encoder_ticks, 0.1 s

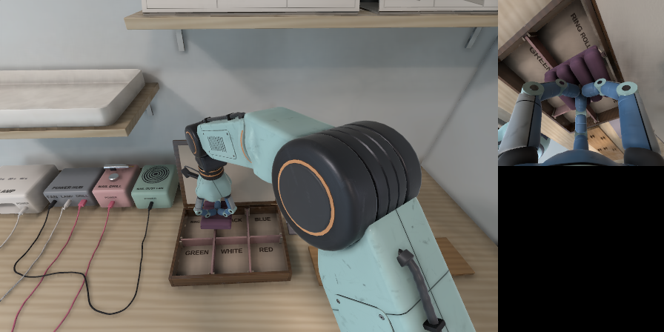R joints -24 30 77 -6 63 92, 513 226 877, 0 -1 -100, 41 -91 1, 5, tips 0 -11 131, 9 5 132, -8 5 132. Torso joints 146. Base. Head -8 39. Camera 68 198 1407, 76 -11 -64, -14 -99 0
1774,2388,2923,1982,2767,3095,5,0,-11,131,9,5,132,-8,5,132,146,0,0,2048,1958,2497

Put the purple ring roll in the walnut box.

1739,2439,2836,1980,2802,3127,0,0,-6,128,-2,3,126,1,2,125,146,0,0,2048,1958,2496
